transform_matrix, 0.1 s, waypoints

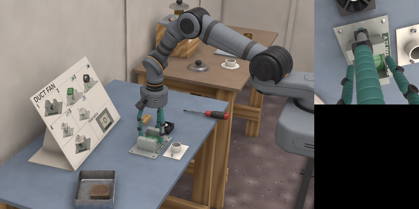R 640 -65 859, 1 0 -100, -86 -50 -1, 82. Base. Camera 2 1384 1792, 35 -82 -45, -91 -40 2
matrix: 0.504 -0.864 0.010 0.640 -0.864 -0.504 0.001 -0.065 0.004 -0.009 -1.000 0.859; gripper: 0.082
base: 0.000 0.000 0.000

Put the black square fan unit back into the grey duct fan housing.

matrix: 0.504 -0.864 0.001 0.640 -0.864 -0.504 -0.006 -0.067 0.005 0.002 -1.000 0.891; gripper: 0.086
base: 0.000 0.001 0.000
